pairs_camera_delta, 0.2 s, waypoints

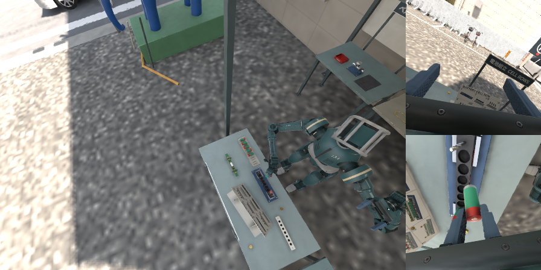R 610 364 1534, 10 72 69, 73 -53 44, 25. L 874 441 900, -88 48 -4, -47 -86 17, 110. Base. Camera 1743, -12 -44 -89

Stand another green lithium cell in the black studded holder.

R: position x=-5 y=+30 z=-4 rotation rx=-2.2 ry=+9.0 rz=+2.0 grip=-9 | L: position x=+0 y=+0 z=+0 | base forward=+0 left=+0 turn_left=+0.0
